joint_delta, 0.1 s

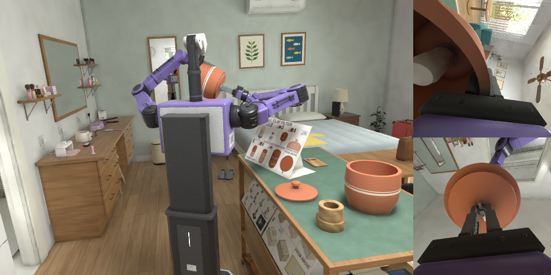R joints 117 54 62 110 68 -60 -105, 476 -36 466, -3 93 38, -100 -5 5, 20. L joints 114 42 108 87 -12 -75 -103, 468 22 596, 1 -94 -33, -1 -33 94, 14. Torso joints 821. Base. Camera -1206 -437 601, 92 29 -25, 29 -96 -6

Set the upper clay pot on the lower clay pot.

R494511494508516482593480 L504501502501501499502486 B500500500
